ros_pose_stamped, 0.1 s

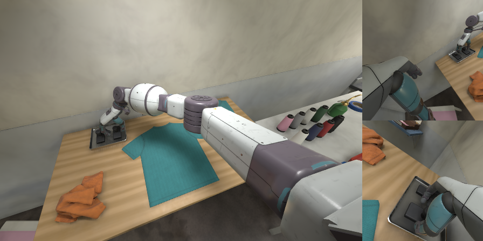R 839 154 33, 0 -1 -100, 2 100 -1, 54, tips 21 22 153, 30 96 154, 5 96 154. L 466 555 413, 0 0 -100, -100 0 0, 119, tips 21 13 152, 30 -130 154, 6 -130 154. Base. Head -20 45. Camera 188 -28 675, 66 -24 -71, -34 -94 0
right_pose: {position: {x: 0.8388, y: 0.1545, z: 0.0330}, orientation: {x: -0.009, y: -1.000, z: 0.003, w: 0.000}}
right_gripper: {position: 0.0541}
right_thumb: {thumb_x: 0.0213, thumb_y: 0.0218, thumb_z: 0.1529}
right_index: {index_x: 0.0299, index_y: 0.0964, index_z: 0.1541}
right_middle: {middle_x: 0.0055, middle_y: 0.0962, middle_z: 0.1543}
left_pose: {position: {x: 0.4664, y: 0.5553, z: 0.4135}, orientation: {x: 0.707, y: -0.707, z: 0.000, w: 0.001}}
left_gripper: {position: 0.1190}
left_thumb: {thumb_x: 0.0214, thumb_y: 0.0135, thumb_z: 0.1519}
left_index: {index_x: 0.0299, index_y: -0.1296, index_z: 0.1536}
left_middle: {middle_x: 0.0057, middle_y: -0.1301, middle_z: 0.1545}
base: {forward: 0.0000, left: 0.0000, turn_left: 0.000}
head: {pan: -0.349, tilt: 0.786}

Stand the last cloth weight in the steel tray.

right_pose: {position: {x: 0.8398, y: 0.1541, z: 0.0620}, orientation: {x: -0.009, y: -1.000, z: 0.003, w: 0.000}}
right_gripper: {position: 0.0499}
right_thumb: {thumb_x: 0.0213, thumb_y: 0.0234, thumb_z: 0.1530}
right_index: {index_x: 0.0299, index_y: 0.0942, index_z: 0.1541}
right_middle: {middle_x: 0.0055, middle_y: 0.0932, middle_z: 0.1543}
left_pose: {position: {x: 0.4660, y: 0.5551, z: 0.4140}, orientation: {x: 0.707, y: -0.707, z: 0.000, w: 0.001}}
